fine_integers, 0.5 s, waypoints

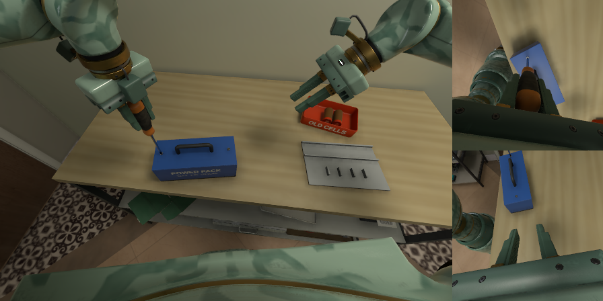R 454 -211 228, 0 66 -76, 100 0 0, 30. L 423 154 235, 0 1 -100, 76 -65 0, 29. Base. Camera 141 -6 522, 54 -5 -84, -9 -100 0
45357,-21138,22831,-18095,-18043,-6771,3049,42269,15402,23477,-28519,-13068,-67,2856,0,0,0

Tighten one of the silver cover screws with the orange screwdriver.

45457,-21146,22802,-18096,-18037,-6764,3049,42361,15370,23430,-29054,-11708,-75,0,-1,-6,-2
